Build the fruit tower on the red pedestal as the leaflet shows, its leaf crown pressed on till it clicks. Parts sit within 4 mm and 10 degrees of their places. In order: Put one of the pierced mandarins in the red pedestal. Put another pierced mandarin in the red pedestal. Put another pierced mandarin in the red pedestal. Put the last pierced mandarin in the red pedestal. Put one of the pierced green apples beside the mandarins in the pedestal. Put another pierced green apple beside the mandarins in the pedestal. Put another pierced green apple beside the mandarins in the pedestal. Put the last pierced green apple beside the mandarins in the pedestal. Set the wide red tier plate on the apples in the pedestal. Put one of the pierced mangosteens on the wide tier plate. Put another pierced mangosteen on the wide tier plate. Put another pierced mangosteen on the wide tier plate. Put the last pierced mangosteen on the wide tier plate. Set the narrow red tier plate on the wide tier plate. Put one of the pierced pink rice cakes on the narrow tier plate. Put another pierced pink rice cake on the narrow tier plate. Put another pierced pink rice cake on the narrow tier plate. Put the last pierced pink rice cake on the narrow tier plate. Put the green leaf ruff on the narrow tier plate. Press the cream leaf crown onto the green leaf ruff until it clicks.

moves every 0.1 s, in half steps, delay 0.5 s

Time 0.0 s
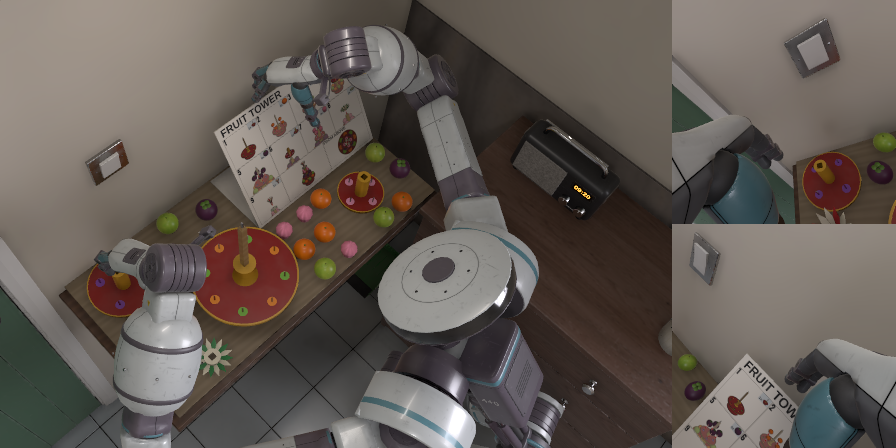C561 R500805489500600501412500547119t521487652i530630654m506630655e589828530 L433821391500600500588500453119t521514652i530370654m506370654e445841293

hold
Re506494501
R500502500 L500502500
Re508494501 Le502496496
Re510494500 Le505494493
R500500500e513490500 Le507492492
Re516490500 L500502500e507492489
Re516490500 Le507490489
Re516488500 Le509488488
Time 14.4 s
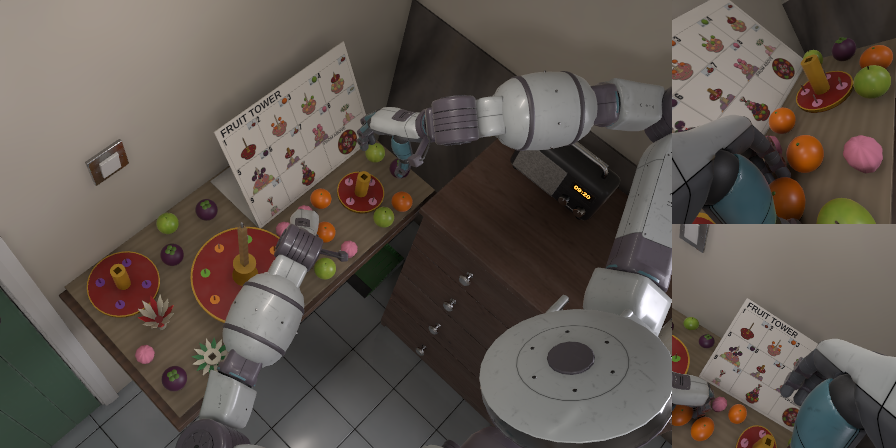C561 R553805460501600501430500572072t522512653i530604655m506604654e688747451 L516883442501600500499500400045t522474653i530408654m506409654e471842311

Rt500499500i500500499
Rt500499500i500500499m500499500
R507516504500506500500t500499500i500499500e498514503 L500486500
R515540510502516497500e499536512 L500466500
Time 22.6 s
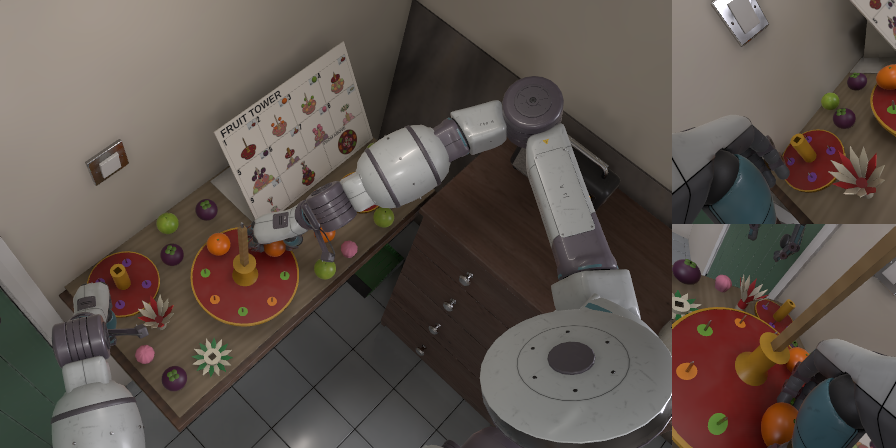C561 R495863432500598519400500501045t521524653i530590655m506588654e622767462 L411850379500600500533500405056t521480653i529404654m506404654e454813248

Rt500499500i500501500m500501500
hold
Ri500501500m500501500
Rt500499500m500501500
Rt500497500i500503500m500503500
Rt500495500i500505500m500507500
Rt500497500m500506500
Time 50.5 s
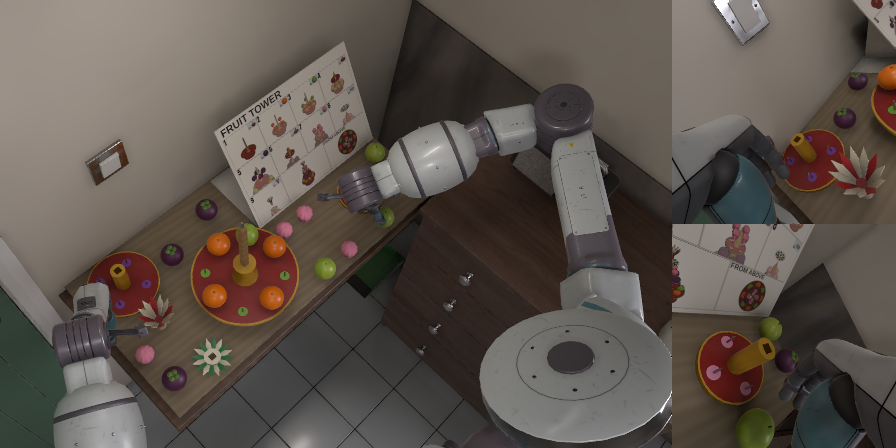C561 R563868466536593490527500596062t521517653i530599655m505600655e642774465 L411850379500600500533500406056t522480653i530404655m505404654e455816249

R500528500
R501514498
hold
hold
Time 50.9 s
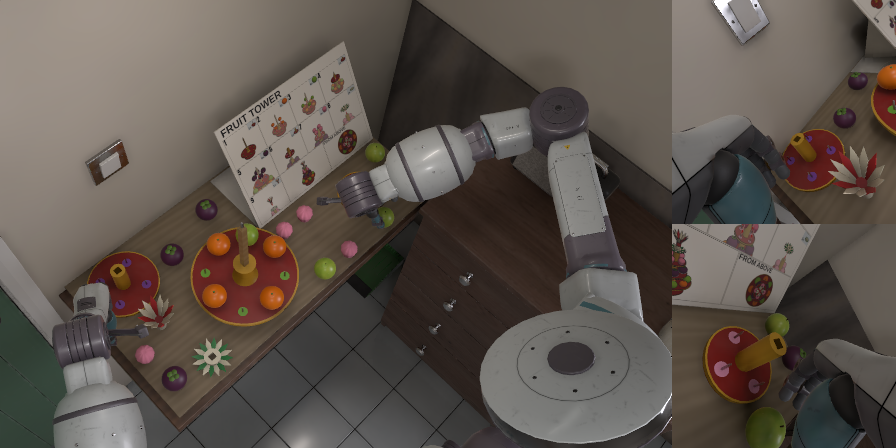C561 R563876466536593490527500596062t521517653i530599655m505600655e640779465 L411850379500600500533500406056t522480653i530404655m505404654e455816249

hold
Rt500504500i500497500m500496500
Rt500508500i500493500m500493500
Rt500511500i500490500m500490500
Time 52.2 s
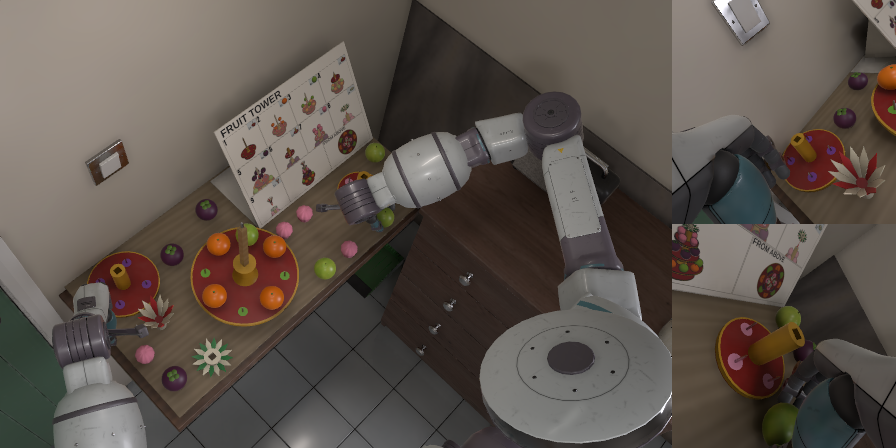C561 R563881466536593490527500596047t521524653i530591654m506591655e639781465 L411850379500600500533500406056t522480653i530404655m505404654e455816249

R442408529
R417416538
R397428542e414460488
R386436541e398444480
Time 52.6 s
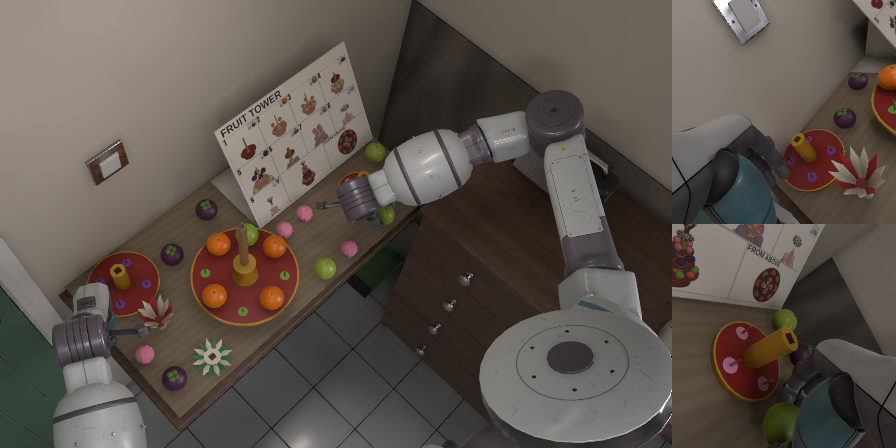C561 R562875467536593490527500596045t521525653i530590655m505590655e640777465 L411850379500600500533500406056t522480653i530404655m505404654e455816249

R380442532e388452473
R378446524502498501500
R375450510502486501500
R374456497502464501500
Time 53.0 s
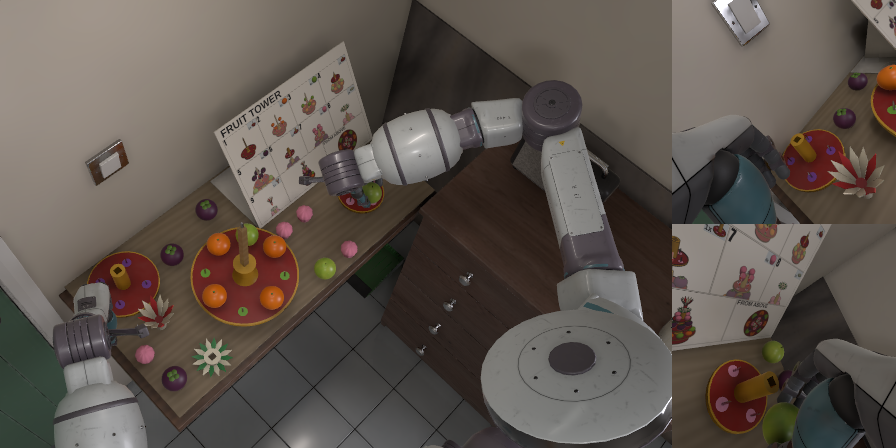C561 R546858474536593489528501596044t521525653i530590655m505590655e629769464 L411850379500600500533500406056t522480653i530404655m505404654e455816249

R372460482503448502500
R374462469503440502500
R378466452502438504500
R384472436502438504500
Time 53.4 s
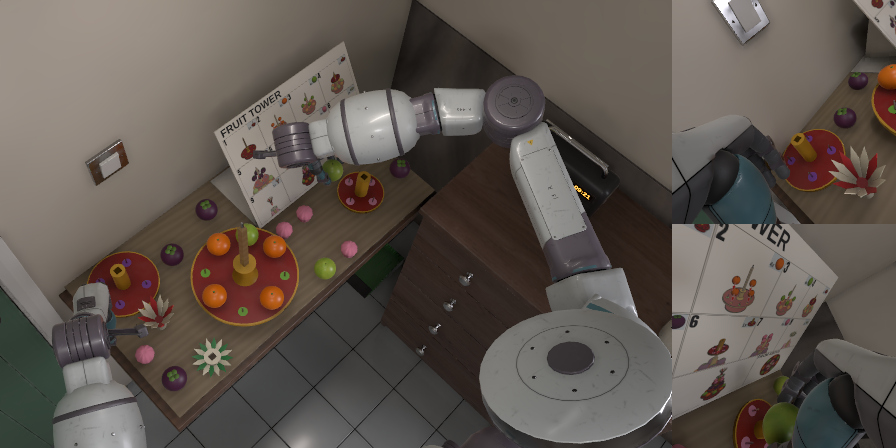C561 R523847479536592489527501596044t521525653i530590655m505590655e611762459 L411850379500600500533500406056t522480653i530404655m505404654e455816249

R394478421501438503500e460494478
R402482410501438503500e465500481
R411488399501440503500e469498482
R422496387501440503500e473494482
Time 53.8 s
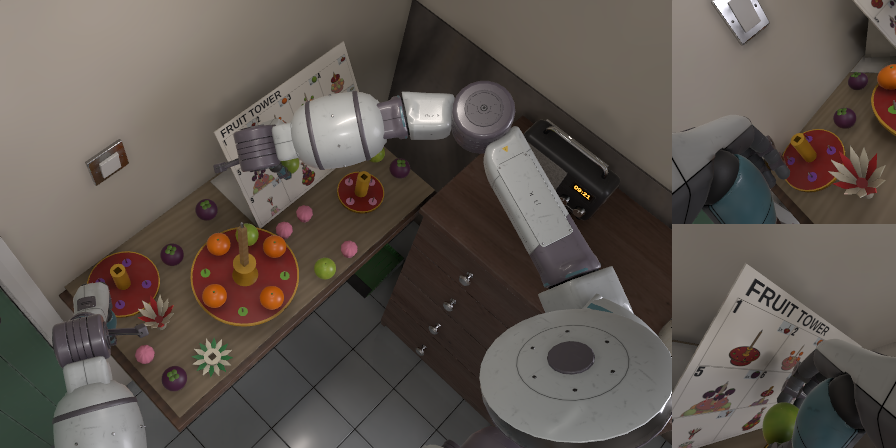C561 R493838473538592505484501599044t521525653i530590655m505590655e591758450 L411850379500600500533500406056t522480653i530404655m505404654e455816249

R433506381499440504500e478496486
R444514376498438503500
R457528377499440502500
R468546382499444502500
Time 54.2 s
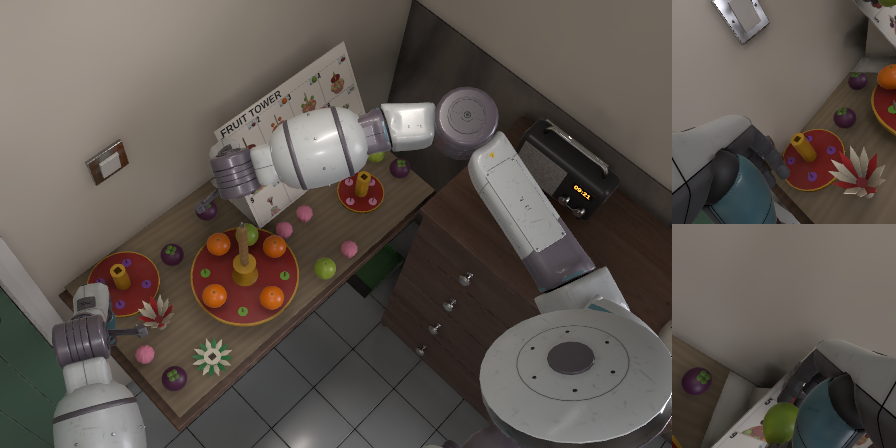C561 R472834455532592521443501582044t521525653i530590655m505590655e582756445 L411850379500600500533500406056t522480653i530404655m505404654e455816249

R480558405497454501500
R490562440497468501500
R497548472496482502500
R502526489
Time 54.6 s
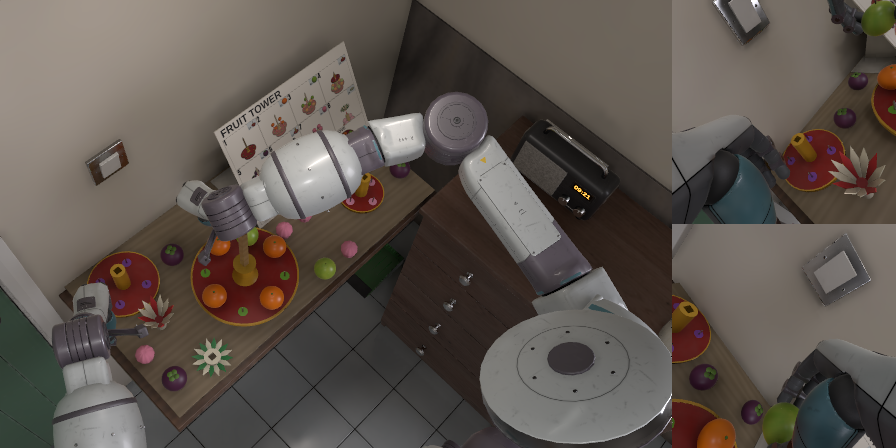C561 R460835434521592532416500555044t521525653i530590655m505590655e578755443 L411850379500600500533500406056t522480653i530404655m505404654e455816249

R504508498499498502500
hold
R501500498
hold
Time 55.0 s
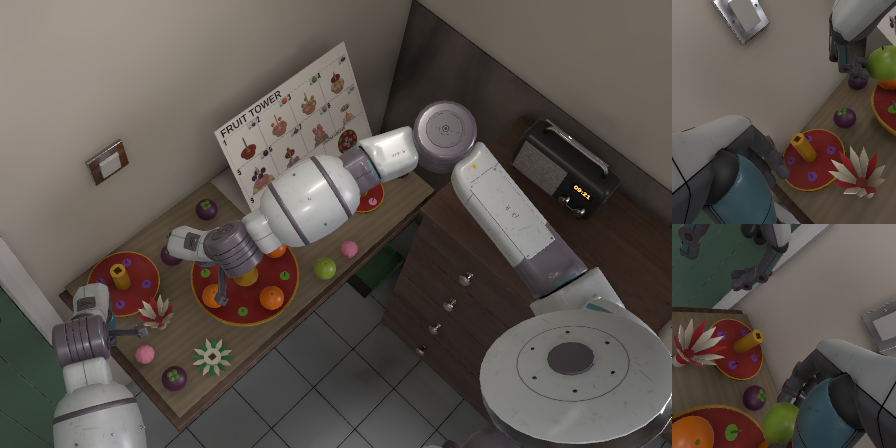C561 R455847416511592536404501528044t521525653i530590655m505590655e574762442 L411850379500600500533500406056t522480653i530404655m505404654e455816249

R500502500
R499518497
R502532494
R502538494
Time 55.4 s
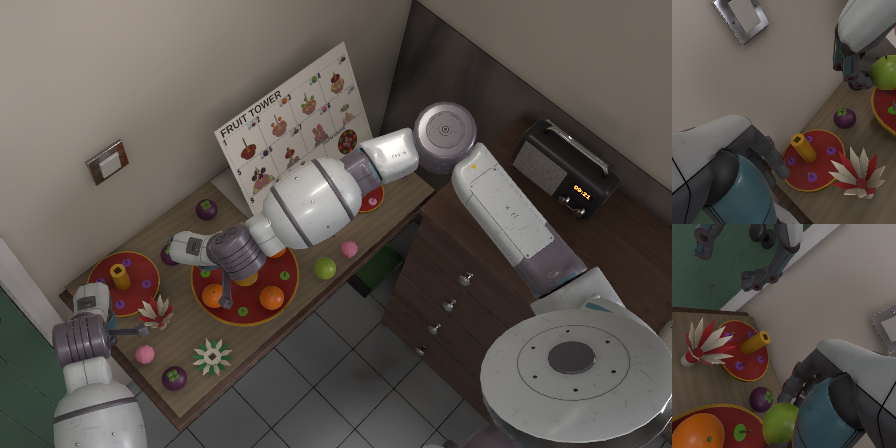C561 R455848416510593536404500527044t521525653i530590655m505590655e575763442 L411850379500600500533500406056t522480653i530404655m505404654e455816249

R501534496
R499534497
R500532500
R502532501
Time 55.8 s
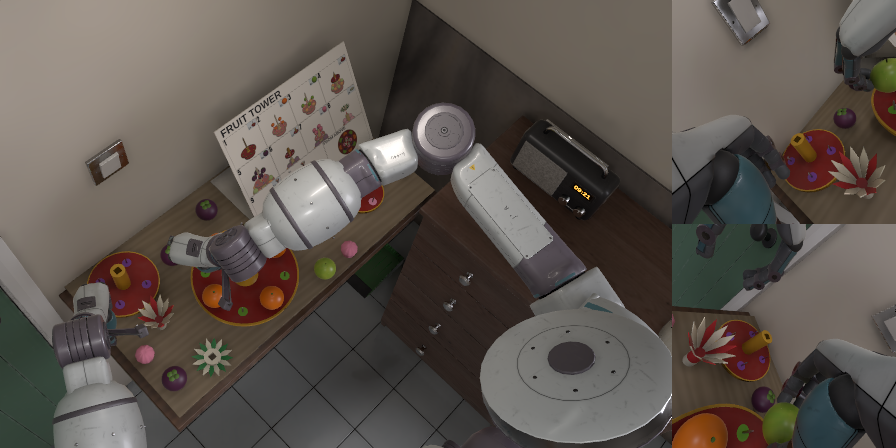C561 R456852415510593536404500527044t521525653i530590655m505590655e574765442 L411850379500600500533500406056t522480653i530404655m505404654e455816249

R502530501
R500518500
hold
hold
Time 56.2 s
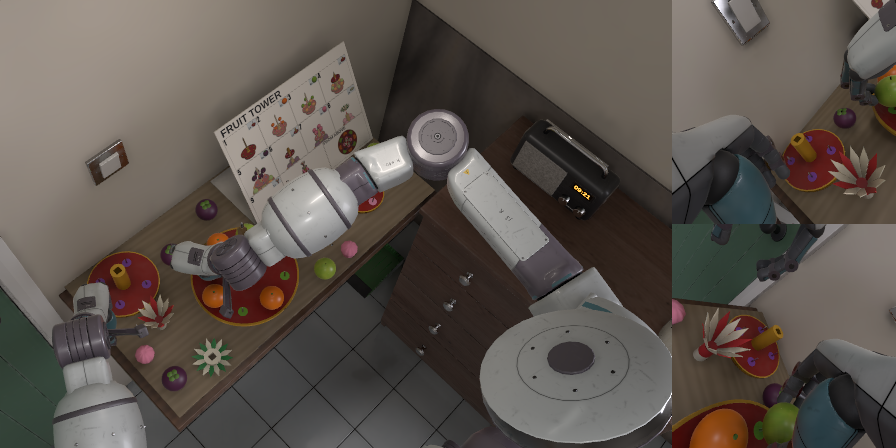C561 R455859415510593536404500527044t521525653i530590655m505590655e573769442 L411850379500600500533500406056t522480653i530404655m505404654e455816249

hold
Rt500509499i500494499m500497499 L500500500
Rt501500500i500499500m500499500
Rt500499500i500501500m500501500
